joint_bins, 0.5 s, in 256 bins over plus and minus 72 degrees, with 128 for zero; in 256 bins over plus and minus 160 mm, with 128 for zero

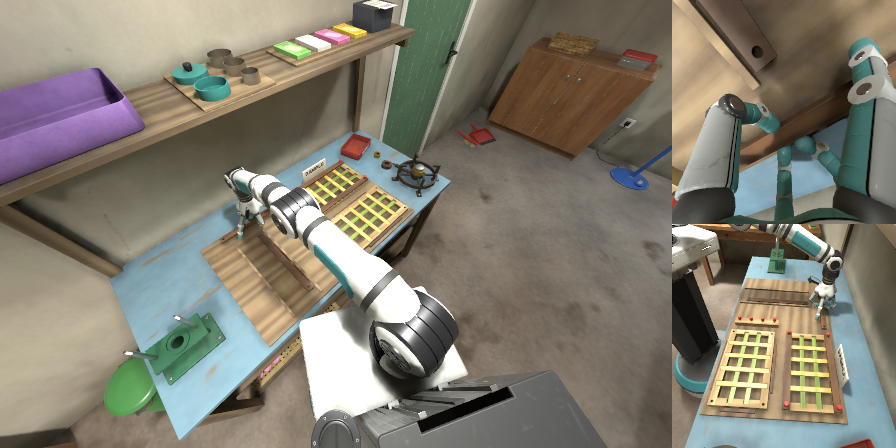R joints -28 80 37 0 63 -1, 712 342 32, 0 0 -100, 88 48 0, 26, tips 0 -21 131, 100 -32 139, 12 18 132, -12 17 133, -100 -32 140. Torso joints 785. Base. Camera 14 170 880, 56 -16 -82, -27 -96 0

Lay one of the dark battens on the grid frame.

128 126 130 128 128 128 18 128 128 128 122 129 131 128 128 128 128 128 128 131 129 130 128 128 128 128
